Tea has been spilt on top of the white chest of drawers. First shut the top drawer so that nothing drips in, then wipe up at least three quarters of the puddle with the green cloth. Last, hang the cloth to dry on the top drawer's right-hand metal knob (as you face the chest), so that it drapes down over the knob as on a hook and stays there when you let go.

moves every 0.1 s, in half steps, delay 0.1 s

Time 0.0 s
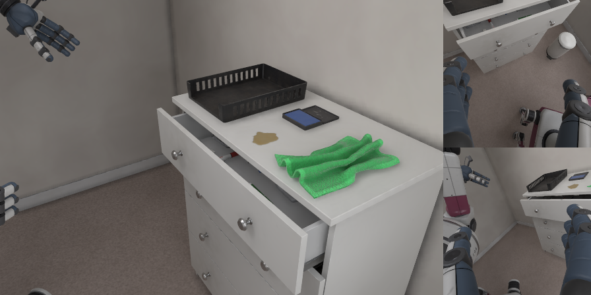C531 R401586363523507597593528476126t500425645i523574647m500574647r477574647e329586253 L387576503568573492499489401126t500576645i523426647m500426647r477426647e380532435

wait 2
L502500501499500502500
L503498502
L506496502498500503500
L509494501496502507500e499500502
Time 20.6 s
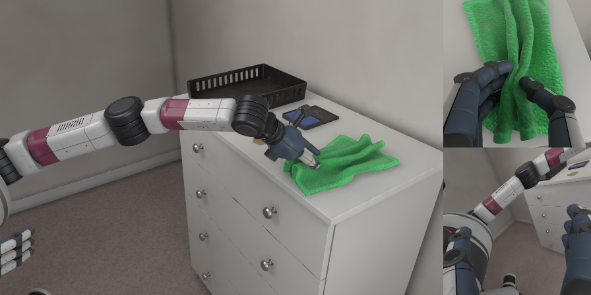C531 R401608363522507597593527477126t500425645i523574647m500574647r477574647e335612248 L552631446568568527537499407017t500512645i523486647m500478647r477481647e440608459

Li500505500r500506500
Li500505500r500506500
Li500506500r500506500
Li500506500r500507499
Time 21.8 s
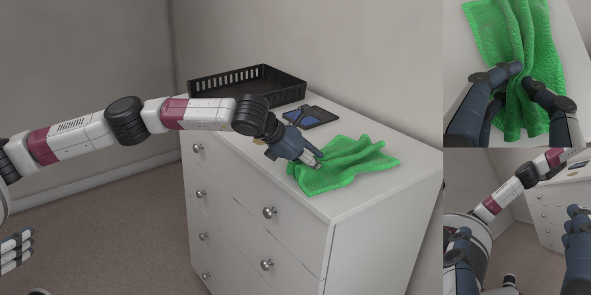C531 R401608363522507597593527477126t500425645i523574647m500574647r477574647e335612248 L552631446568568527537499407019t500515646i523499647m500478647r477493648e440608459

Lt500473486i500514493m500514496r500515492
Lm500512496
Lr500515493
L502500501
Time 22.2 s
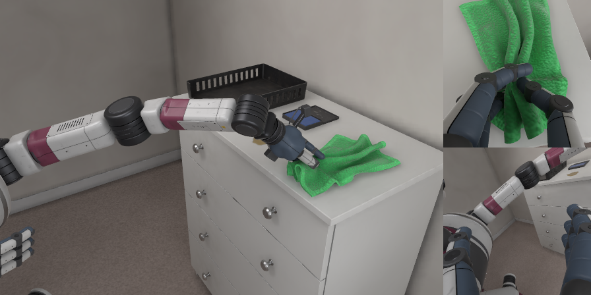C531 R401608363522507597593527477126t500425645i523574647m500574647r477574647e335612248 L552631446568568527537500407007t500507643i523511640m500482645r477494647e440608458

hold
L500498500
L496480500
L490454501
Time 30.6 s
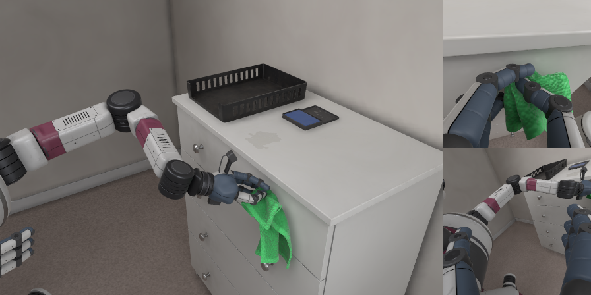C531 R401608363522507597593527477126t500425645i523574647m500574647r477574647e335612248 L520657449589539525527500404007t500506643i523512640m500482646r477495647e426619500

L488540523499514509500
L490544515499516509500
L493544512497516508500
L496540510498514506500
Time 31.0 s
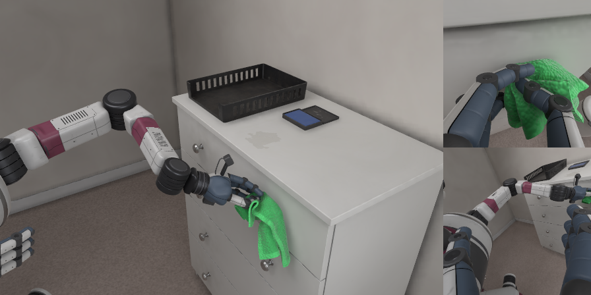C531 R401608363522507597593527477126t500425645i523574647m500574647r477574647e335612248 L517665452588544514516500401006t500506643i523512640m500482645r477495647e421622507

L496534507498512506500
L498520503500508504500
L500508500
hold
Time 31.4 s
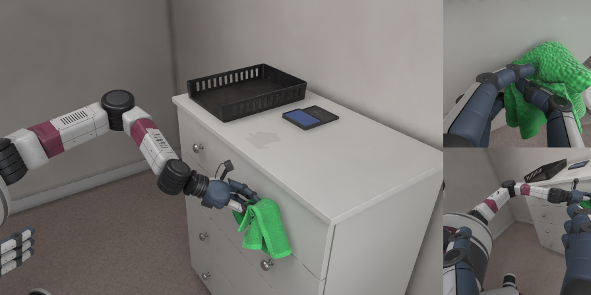C531 R401608363522507597593527477126t500425645i523574647m500574647r477574647e335612248 L517670453588547509510500401006t500506643i523512640m500482645r477495647e419624509

hold
hold
hold
hold
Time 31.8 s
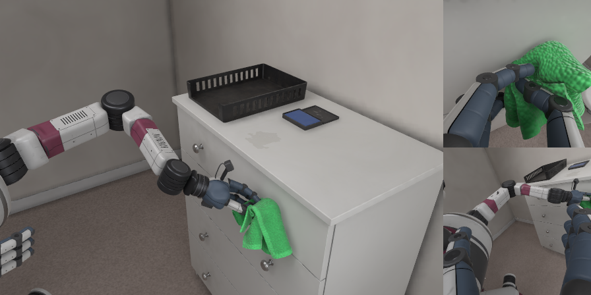C531 R401608363522507597593527477126t500425645i523574647m500574647r477574647e335612248 L517670453588547509510500401006t500506643i523512640m500482645r477495647e419624509

hold
hold
hold
hold
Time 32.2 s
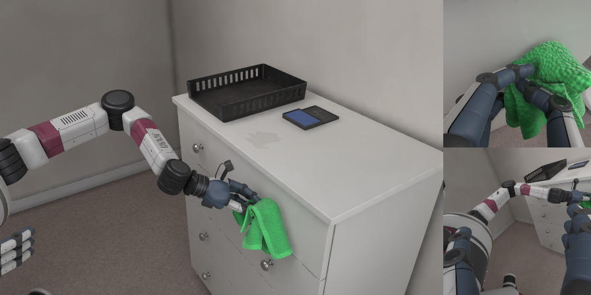C531 R401608363522507597593527477126t500425645i523574647m500574647r477574647e335612248 L517670453588547509511500401006t500506643i523512640m500482645r477495647e419624509

hold
hold
hold
hold
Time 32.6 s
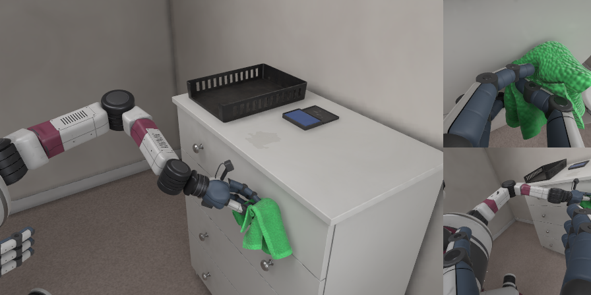C531 R401608363522507597593527477126t500425645i523574647m500574647r477574647e335612248 L517670453588547509511500401006t500506643i523512640m500482645r477495647e419624509

hold
hold
L500500500
L498502499t500488493i500494503m500508498r500508496
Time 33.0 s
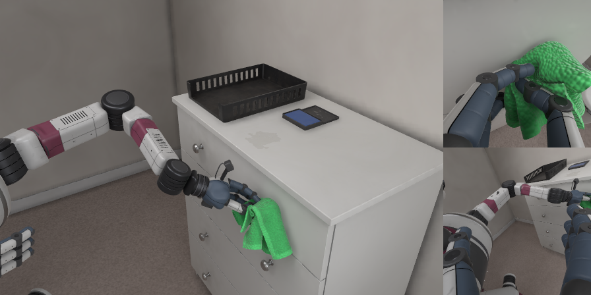C531 R401608363522507597593527477126t500425645i523574647m500574647r477574647e335612248 L517670453588547509510500401006t500506643i523512640m500482645r477495647e419624509

L497502498t500505499i500480505m500499500r500492499
L495502497t500522502i500467506m500490501r500483500
L495500497t500526502i500465504m500488501r500476500
L495500497t500528503m500488501r500475500
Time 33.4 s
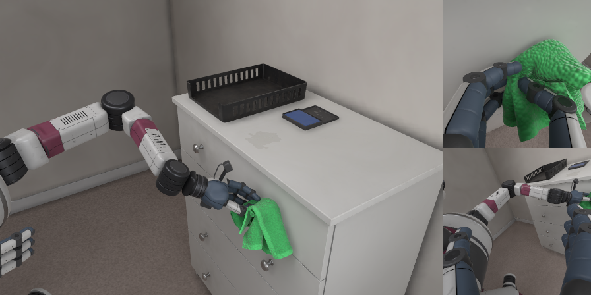C531 R401608363522507597593527477126t500425645i523574647m500574647r477574647e335612248 L516670453588547509510500401026t500519644i523485646m500474646r477482646e419624509

Lt500523501i500484501m500494500r500486500
Lt500518500r500495500
Lt500513499
Li500498500
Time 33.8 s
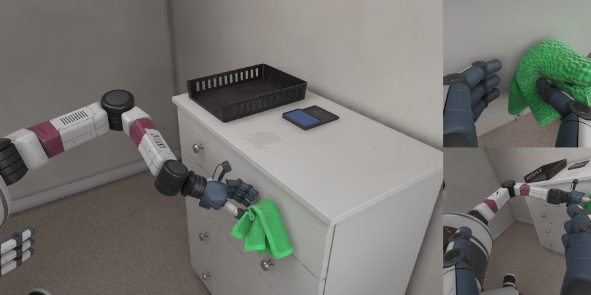C531 R401608363522507597593527477126t500425645i523574647m500574647r477574647e335612248 L515670452588547509510500401053t500539644i523470647m500468646r477468646e418624509

Lt500504500
Lt500501501
Lt500498501
Lt500497501
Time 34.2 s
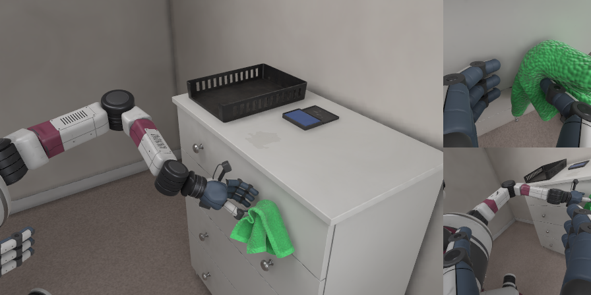C531 R401608363522507597593527477126t500425645i523574647m500574647r477574647e335612248 L515670452588547509510500401055t500541644i523469647m500468646r477469646e418624509

Lt500496501
Lt500495501
L500500500t500495500
Lt500495500
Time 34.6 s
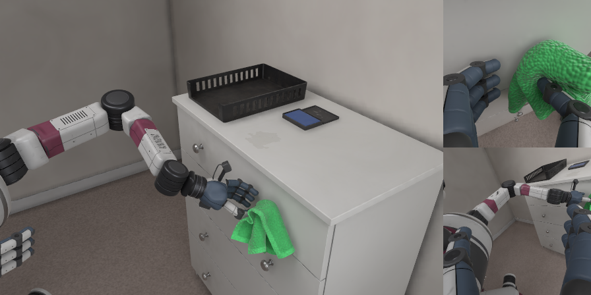C531 R401608363522507597593527477126t500425645i523574647m500574647r477574647e335612248 L515670452588547509510500401050t500536645i523469647m500468646r477469646e419624509

Lt500496500
Lt500497500
Lt500497500
hold
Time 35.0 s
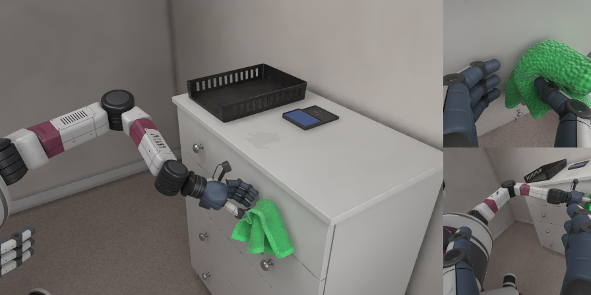C531 R401608363522507597593527477126t500425645i523574647m500574647r477574647e335612248 L515670452588547509510500401046t500532645i523469647m500468646r477469646e419624509

hold
hold
hold
Lt500500499
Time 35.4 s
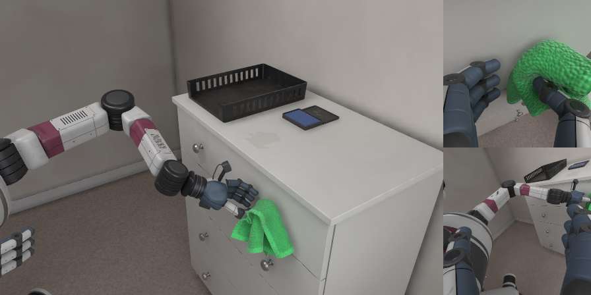C531 R401608363522507597593527477126t500425645i523574647m500574647r477574647e335612248 L515670452588547509510500401045t500531645i523469647m500468646r477469646e419624509

Lt500501499
hold
hold
Lt500501500
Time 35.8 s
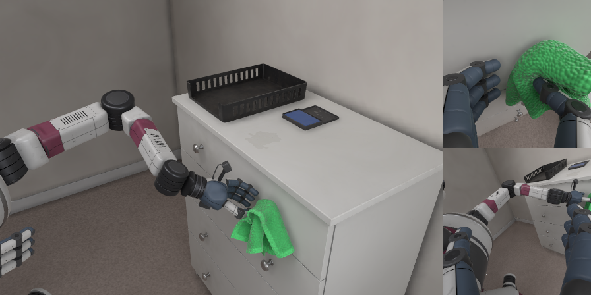C531 R401608363522507597593527477126t500425645i523574647m500574647r477574647e335612248 L515670452588547509510500401045t500532644i523469647m500468646r477469646e419624509

hold
Lt500501501
Lt500502501
hold
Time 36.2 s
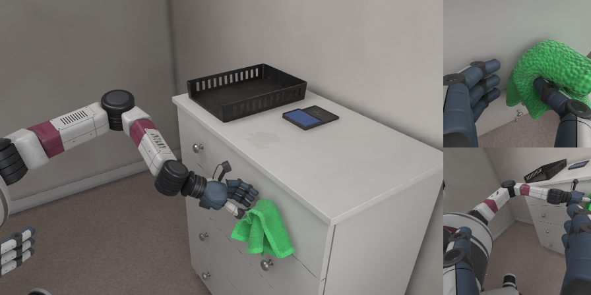C531 R401608363522507597593527477126t500425645i523574647m500574647r477574647e335612248 L515670452588547509510500401046t500532645i523469647m500468646r477469646e419624509

hold
hold
hold
hold
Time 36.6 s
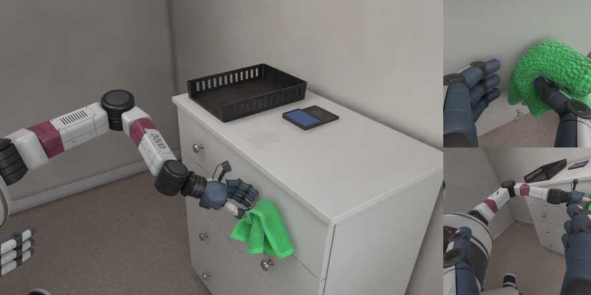C531 R401608363522507597593527477126t500425645i523574647m500574647r477574647e335612248 L515670452588547509510500401047t500533645i523469647m500468646r477469646e419624509

hold
hold
hold
Lt500500499
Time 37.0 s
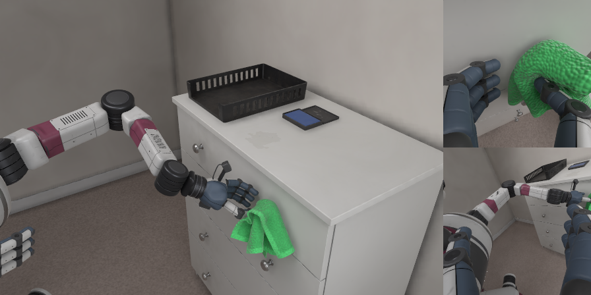C531 R401608363522507597593527477126t500425645i523574647m500574647r477574647e335612248 L515670452588547509510500401047t500533645i523469647m500468646r477469646e419624509

Lt500500499
hold
hold
Lt500500501
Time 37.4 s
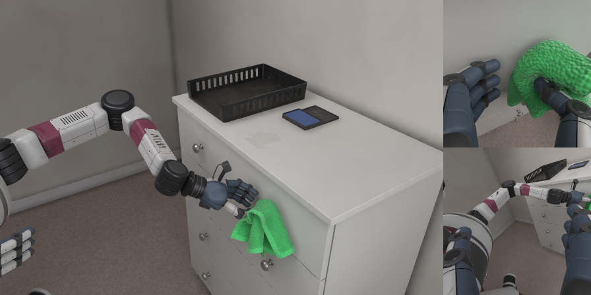C531 R401608363522507597593527477126t500425645i523574647m500574647r477574647e335612248 L515670452588547509510500401047t500533644i523469647m500468646r477469646e419624509

hold
hold
hold
hold
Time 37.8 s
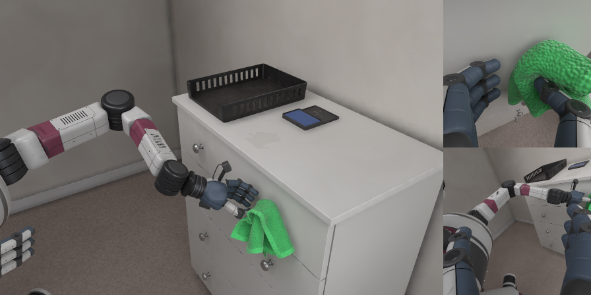C531 R401608363522507597593527477126t500425645i523574647m500574647r477574647e335612248 L515670452588547509510500401046t500533645i523469647m500468646r477469646e419624509

hold
hold
hold
hold
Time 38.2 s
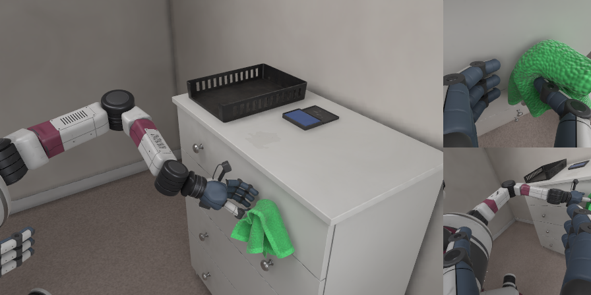C531 R401608363522507597593527477126t500425645i523574647m500574647r477574647e335612248 L515670452588547509510500401046t500533645i523469647m500468646r477469646e419624509

hold
hold
hold
hold
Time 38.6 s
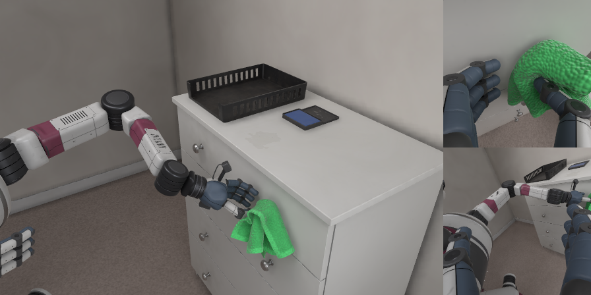C531 R401608363522507597593527477126t500425645i523574647m500574647r477574647e335612248 L515670452588547509510500401046t500533645i523469647m500468646r477469646e419624509

hold
hold
L486502503
L471502508t500500499
